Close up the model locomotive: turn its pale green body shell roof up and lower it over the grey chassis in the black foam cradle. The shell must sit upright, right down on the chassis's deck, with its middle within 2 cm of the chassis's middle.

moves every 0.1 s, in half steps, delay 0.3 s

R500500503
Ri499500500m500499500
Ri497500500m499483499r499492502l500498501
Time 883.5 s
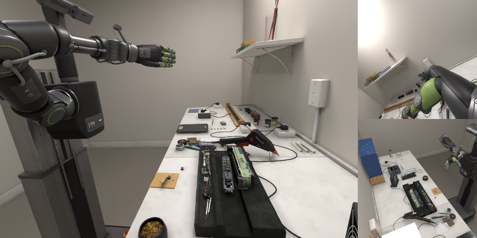C515 R485479437532516593594505467083t516498613i525600610m507602614r489602610l471598591e416479332

Ri494500500m499459487r498467499l501481506
Ri494500499m499451466r499446480l502457498
Ri495500499m500466462r500454457l503449477
Rr501476455l503464464
Rm501497487
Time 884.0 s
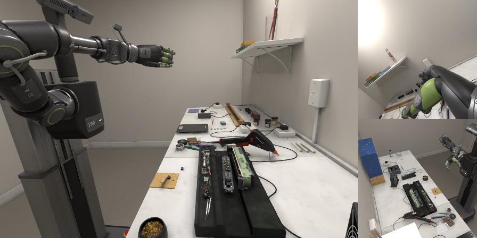C515 R485479437532516594594505467073t516498613i521600610m506574610r487582612l471588595e416479332

Rm501498494l500500485
Rm500499495r500500497l500501494
R503508503494500500500t500506500i499495502
R508524506487502498500t500512500i499490503r500500499
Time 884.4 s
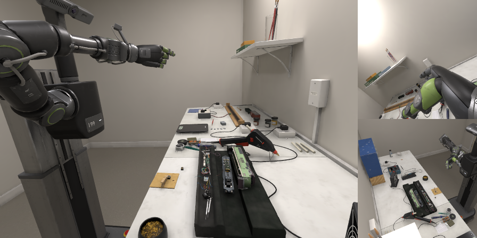C515 R485479437532516594594505467061t516498613i517600609m506550575r488546566l474543562e416479332

R520546509477502497500
R527566513470502495500t500511500i500491502
R532576513463504494500t500511500i500491502
R531580515461504494500t500511500i500492501
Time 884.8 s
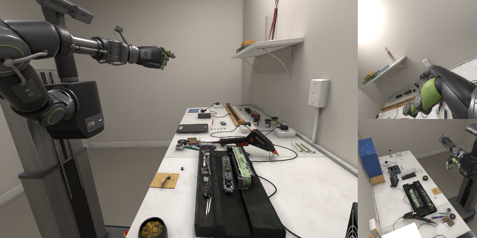C515 R486482437533520592594502466050t516506614i517594611m506550571r488546564l474544559e416479333

R534582515461504494500t500509500i500492501
R532584516462504495500t500507500i500491501
R534584515461504494500t500507500
R532584516459504495500t500508500i501492501
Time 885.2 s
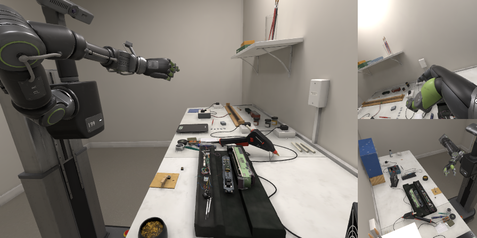C515 R492497439536540584593490465033t516517614i517584613m506550571r488546564l474544558e421477338

R531584515459504495500t500510500i501490500
R531582515461504494500t500510500i501488500e543498559
R531582515461504494500t500512500i501489499
R532582516462504495500t501506498i501495499l500500499
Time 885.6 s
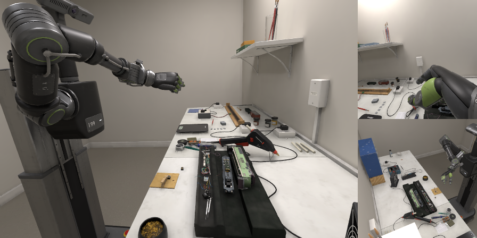C515 R499514442539560570592478468020t516526614i518575613m506550571r488546564l474544558e428474347

R532584516461504494500t502518493i502484496m500500498r500500498l500500498
R532584516461504494500t500503500i500499500m501500500r500500499l500500499
R532584516461504494500t500504499i501495499
R532584516461504494500t499497502i499506501m500500501r500500501l500500501
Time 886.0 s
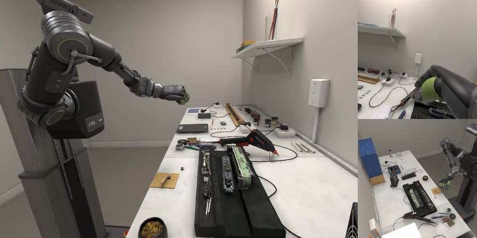C515 R505531444543574551590466473003t517537613i519563612m506550571r488546564l474544558e437474359

R531586515461504494500
R531584515461506494500
R529582516463504494500t500499501e530560568
R529580516463504494500e533578552
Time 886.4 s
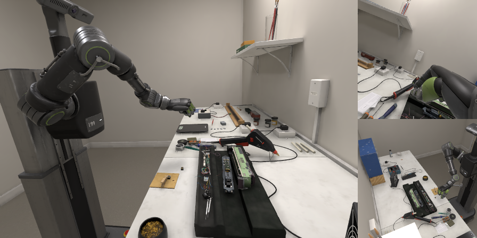C515 R512548446548583528588456481000t517541612i520558611m506550570r488546563l474544558e444477375

R525570512468504495500e532582533
R520554509475502497500e524570522
R511532506486502497500e514546512
R503514503494500497500
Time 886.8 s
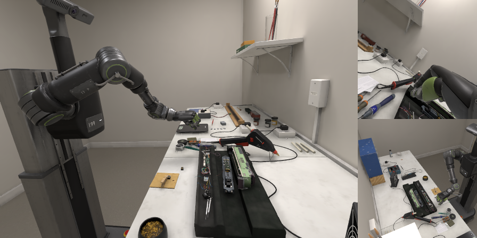C515 R518564448552586505586449491000t516539613i520558611m506550570r488546564l474544558e449488389

hold
R499498499500500500500
hold
hold
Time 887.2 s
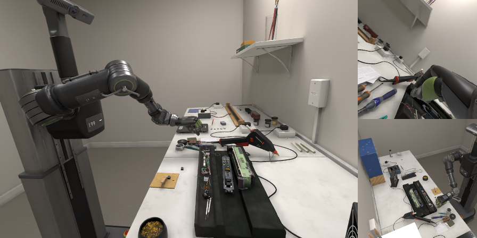C515 R521570449553585497585447495000t516539613i520558611m506550570r488546564l474544558e453498392

hold
Rt500506499i500498499
hold
hold
hold
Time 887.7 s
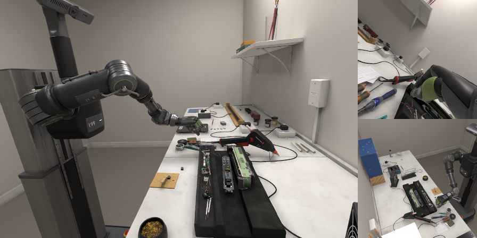C515 R520570449553585497585447495000t516540613i520558611m506550570r488546564l474544558e453498392

R504510504501506510500i501497499m500500499r500500499l500500499e506518494
R508524509504512521500m500500498r500500498l500500498e511540495
R513532510505518528500m500500497e513556493
R514534509505518528500t501502499i500501500m500500498r500500498e510558502
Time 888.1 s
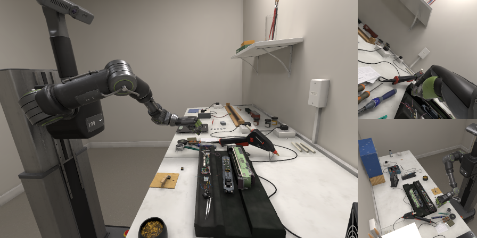C515 R521570449553585497585447495000t516543613i520555610m506550570r488546564l474544558e453498392

R514534509505518528500m501500500r500500499
R511534509505518528500t501504499i499500500m500500501r500500501
R511532509507518530500r500500501
R510530507505516528500
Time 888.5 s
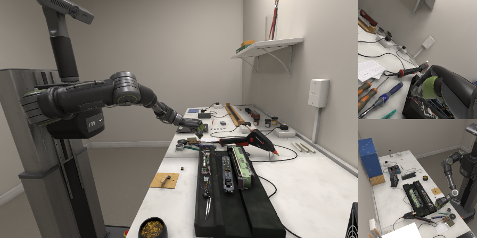C515 R523577451536593495592464483000t516542613i521553610m506550568r488546561l474544556e455508391

R507526504504510518500t500505499i500497499m500500499r500500499
R503524500m500500498r500500498l500501499
R500522497
R500522494t501503499i501498499e500520497
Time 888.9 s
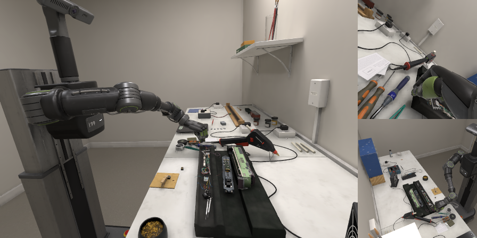C515 R525584452516599495594483471000t516543613i520555611m506550569r488546562l474544556e454516397

R500514492i500498499e502518487
R500506489t501504499i501497499e504510487
R502498482e506498480
R502496479m500500499r500500499e506492477
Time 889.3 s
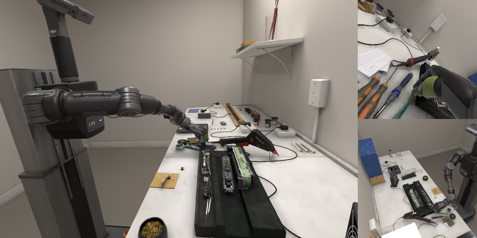C515 R525588452515599495594485471000t516543613i520555611m506550567r488546560l474545555e453519398

R502494479i500496499l501500499e507492482
R502496484e505498485
Rt502517493i502486494e503500494
Rt502514494i502489495
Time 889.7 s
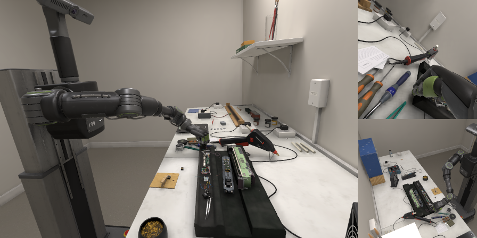C515 R526589449515599495594484471000t516544613i521555611m506550567r488546560l474545555e454520395

R497498506t501500500i500501500m500500501l500500501
R496494510t503505498i500498499r500500501
R496482513t504511496i500494497
R497470508t509538476i506471480m500500499r500501500l500500499
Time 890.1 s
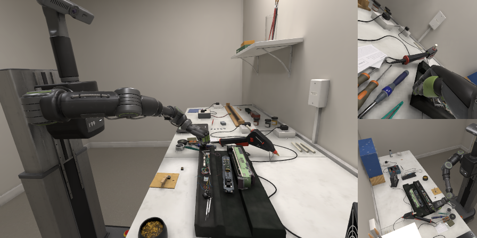C515 R526588447515599495594484471000t514546612i522550609m506550566r488546559l475545554e455520393

R500458503t510539475i507470479m500500497r500500498l500500498
R500456494499500496500
R503456483496496487500t508509497i501497499m500500498r500500498l500500498
R502460473493492479500t507508496i501498499m500500498r500500498l500500498
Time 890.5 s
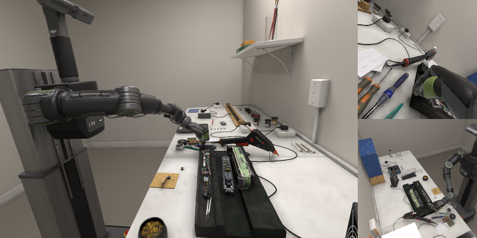C515 R526585449515599495594484471000t510549611i521549608m506550566r488547560l474545555e455518394

R505460462493488473500t507502499i501502501m500500498r500500498
R505462456493488473500t506497501i501506503r500500498l500500498
R505468462495490477500t505493502i500510504m500500498r500501498
R503476472496494482500m501498500r500501501l500500501
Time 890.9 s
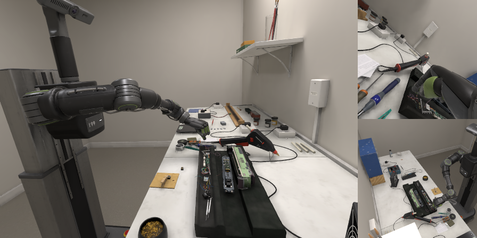C515 R527576445525597493593474474000t510551610i522546607m506552565r488547557l474545552e456513390

R500486486497496489500i500508503m500498502r500500503l500500503
R500494494t503495502m500498503r500499504l500500504
Ri501508503m500499503
Rt503495501r500500502
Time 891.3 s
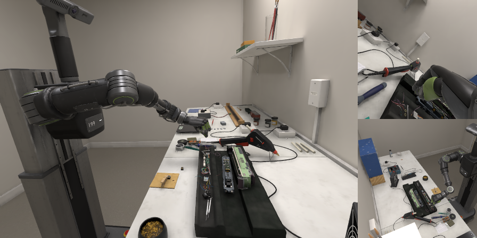C515 R528571438539592492590460481000t511548610i522549608m506551563r488547556l474545551e456506382

Rm500500502
Rt502500500i501501501m500500501
Rt503515494i501485493
R497498500t505530484i504474484m500500498r500500499l500500499
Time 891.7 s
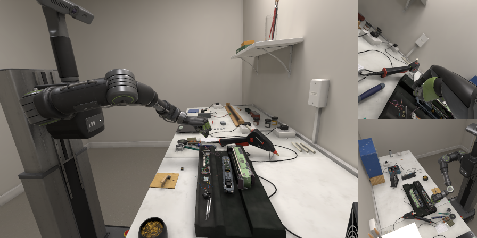C515 R528570438540591492589459482000t513544611i523555611m506550567r488546560l474545555e456506381

Rt507535477i507470478r500500498l500500498
Rt507528484i508478486m500500497
Rt506510495i503497498m500500498r500500498
R499498501t505501500i502507505m500500498r500500498l500500498
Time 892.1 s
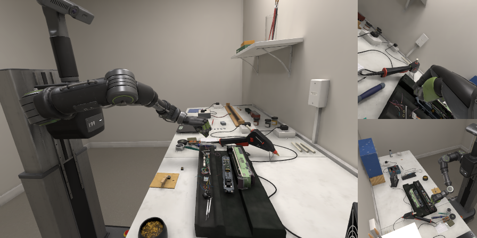C515 R528570438540591492589459482000t510549609i521549608m506550566r488547560l474545554e456506381

Rt504493503i501513507m500500498r500500498
Rt503490504i501514506r500500498
Ri501511505m500499499r500501499
R498508507499500496500t501492503i501508503m500498500r500501501l500500501
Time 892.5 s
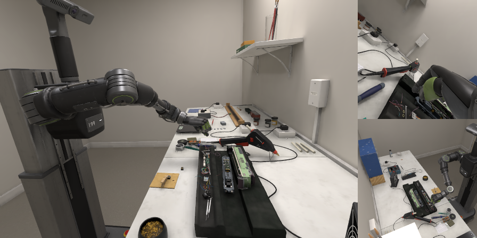C515 R528570438540591492589459482000t511553607i523544605m506552565r488547557l474545552e456506381

R497522520497500491500m500498501r500500502l500500502
R497540534496500484500t502507498i501493497m500499502
R498548541495500480500t505524489i503481489
R496548540496500479500t507532481i504476483m501500500
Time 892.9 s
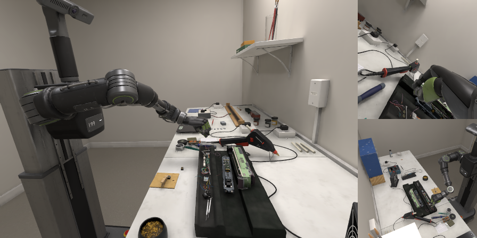C515 R528571438541591492589458482000t513544611i524556611m506551564r488547557l474545552e456506381

R497540534497500483500t506525486i504482487m500500498r500500498l500500498
R495532521497500489500t506513493i505493495e494558517
R493526510t504505498i503503502m500500498e497552497
R492520500t503497502i502508505m500500498r500500498l500501498e499536487
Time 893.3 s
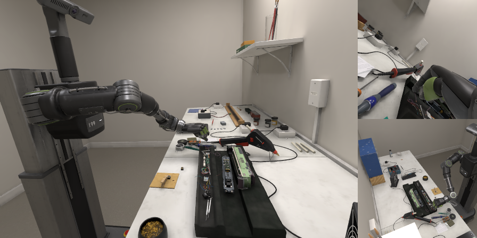C515 R528580446552585489583447483000t510553607i523543605m507551565r488547558l474545553e455514391

R492512500t502491504i502512505e499518493
R490508501i501511504r500501499l500501500
R489506503m500499500r500501501l501500502
R492504500m500499501r500500502l501499503
